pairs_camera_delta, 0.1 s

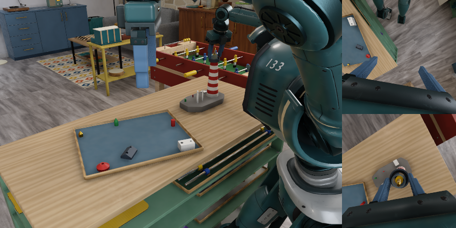R 209 -284 1399, -10 74 67, 90 -21 37, 47. L -44 -83 541, 1 89 45, -6 45 -89, 110. Base. Camera 622, -1 -89 -45

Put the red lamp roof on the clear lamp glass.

R: position x=+2 y=-17 z=-16 | base forward=+0 left=+0 turn_left=+0.0
